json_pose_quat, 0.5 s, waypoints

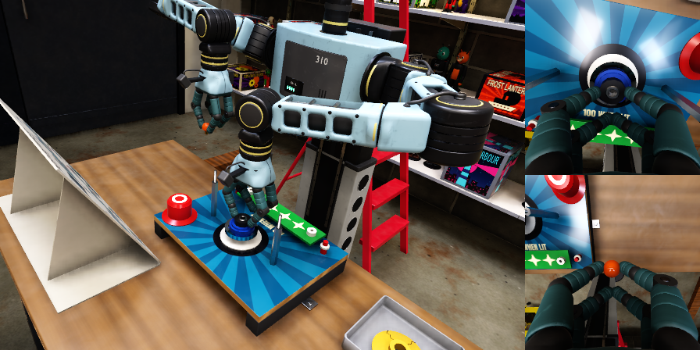R 355 -83 201, 0 0 -100, 0 -100 0, 16, tips 19 -17 131, 19 15 130, -19 6 128, -19 -6 128. L 425 144 103, 0 0 -100, 15 -99 0, 27, tips 19 21 130, 19 -22 130, -19 -6 125, -19 5 125. Base. Camera 850 576 534, -63 -60 -49, -73 68 10
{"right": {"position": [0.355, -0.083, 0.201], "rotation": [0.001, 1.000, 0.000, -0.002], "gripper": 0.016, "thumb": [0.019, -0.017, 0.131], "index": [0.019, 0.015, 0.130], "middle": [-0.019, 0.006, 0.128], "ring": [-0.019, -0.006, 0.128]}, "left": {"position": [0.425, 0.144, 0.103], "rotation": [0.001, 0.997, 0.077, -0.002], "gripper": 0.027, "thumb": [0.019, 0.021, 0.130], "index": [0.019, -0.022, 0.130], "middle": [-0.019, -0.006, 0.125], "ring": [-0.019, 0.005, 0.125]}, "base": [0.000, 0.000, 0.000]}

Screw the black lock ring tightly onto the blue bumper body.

{"right": {"position": [0.355, -0.083, 0.202], "rotation": [0.004, 1.000, 0.004, 0.000], "gripper": 0.000, "thumb": [0.019, -0.008, 0.127], "index": [0.018, 0.000, 0.124], "middle": [-0.019, -0.001, 0.125], "ring": [-0.019, 0.001, 0.125]}, "left": {"position": [0.434, 0.164, 0.103], "rotation": [0.001, 0.856, -0.517, 0.000], "gripper": 0.013, "thumb": [0.019, 0.002, 0.122], "index": [0.019, 0.008, 0.116], "middle": [-0.019, 0.005, 0.119], "ring": [-0.019, -0.006, 0.119]}}
